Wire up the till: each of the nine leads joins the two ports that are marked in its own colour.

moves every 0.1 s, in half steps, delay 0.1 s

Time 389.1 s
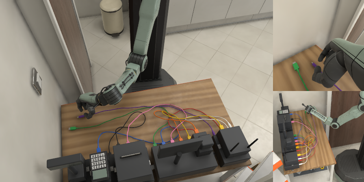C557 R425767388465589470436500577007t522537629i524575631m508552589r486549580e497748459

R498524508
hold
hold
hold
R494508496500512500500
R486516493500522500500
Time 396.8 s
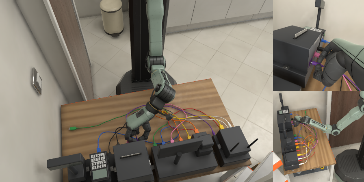C557 R495750343496588453403485482000t523543628i525567631m508554576r486552567e522747455

R502500494t504526484i505476482
R506500490t505527483i505474481r500500499
R508500488m500500499
R507500486
R509500484
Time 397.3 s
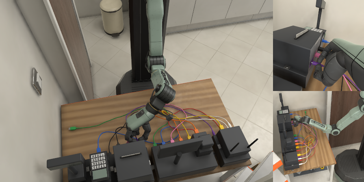C557 R495750342496588453403485481000t522544629i524567632m508554576r486552567e523747454

R509500482
R507500484
Rt505526484
hold
hold
R502500494t502514493i503485492
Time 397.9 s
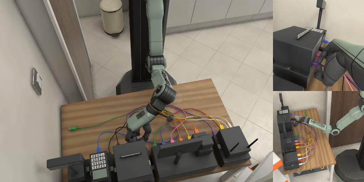C557 R496750341496588453403486481000t521544629i524567632m508554576r486552567e523746453

R500498500t501500500i500499500
R500498502t500499500i500501500
R500500500
Rt500499499i500501499
Rt500498500
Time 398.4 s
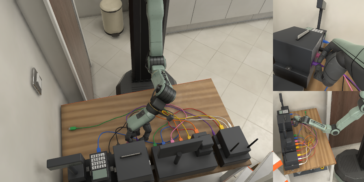C557 R496749341496588452403486481000t521543629i524569632m508554576r486552567e523747453

Rt500495500i499504500
Ri499505500
Rt500498500m500499502r500499502
R498496502i500501499m500499507r500498506
R488480512t501497500i500503499m500498509r500497508
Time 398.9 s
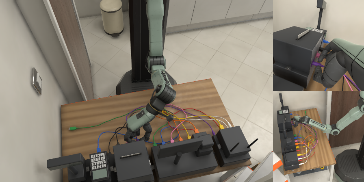C557 R496749341496588453403485481006t521539629i524574632m508553577r486551568e523746453

R473464523500502500500t501494500i499506499m500499509r500498508
R449464534500512498500t501495500m500500506r500499506
R429470541500522496500m499501504r500500504
R418482541502530496500i500501500
R413494539502534496500m500500502
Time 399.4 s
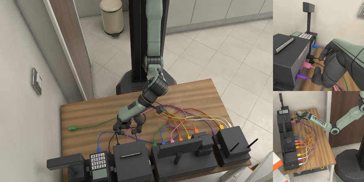C557 R483741350493588453401487492013t522533629i523580630m508552588r486548579e519746453

R417502535500536496500
R419506533500536496500
R423510529502536498500
R425512527500536498500
R427516525500536496500
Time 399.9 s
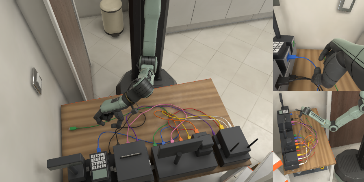C557 R460743359481589458404491525014t522533629i523580630m508552590r486548579e511744451

R429520525500536496500
R429524523500536496500
R429528523498536496500
R429530521498536498500
R429538521498536498500
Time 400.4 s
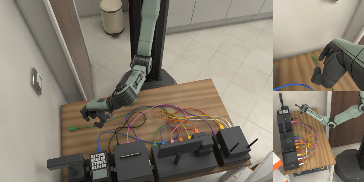C557 R439750366471589464418496557014t522533629i523580630m508552590r486548579e503740448

R429546517498536498500
R431554515498534496500
R436558512498530496500
R448558508498524498500
R466552503498516500500
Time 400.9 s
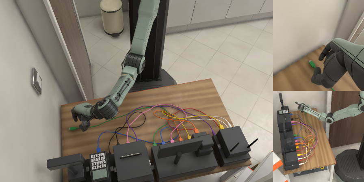C557 R420764371464589473439499580014t522533629i523580630m508552590r486548579e493732444

R480542501498510500500
R490522500500506500500
R496506500500502500500
hold
hold
